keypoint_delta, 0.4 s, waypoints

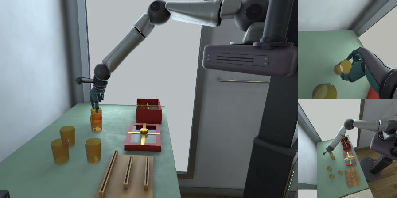R -274 327 931, 0 100 0, -51 0 86, 33, tips 15 13 124, 15 79 126, 6 44 68, -9 40 61, -21 40 54. Base. Camera 1210, 1 28 96, 100 -3 0

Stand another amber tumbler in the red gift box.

R500476501492500511507500487t500516498i501484498m500500496r499501497l500501497 B499500500
